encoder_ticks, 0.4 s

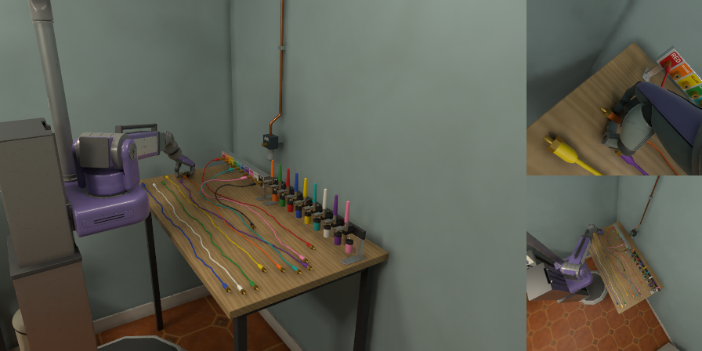R joints -52 77 73 -26 -58 58, 473 446 -1, -11 0 -99, 99 7 -11, 6, tips 17 30 104, 18 65 105, 7 36 86, -8 31 78, -18 32 70. Torso joints 693. Base. Camera -190 -1332 742, 49 79 -36, 85 -53 0
1461,2926,73,1748,1389,2712,6,17,30,104,18,65,105,7,36,86,-8,31,78,-18,32,70,693,0,0,2048

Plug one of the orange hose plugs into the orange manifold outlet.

1461,2923,73,1747,1392,2714,3,17,33,104,18,63,104,7,36,86,-8,31,78,-18,33,70,693,0,0,2048
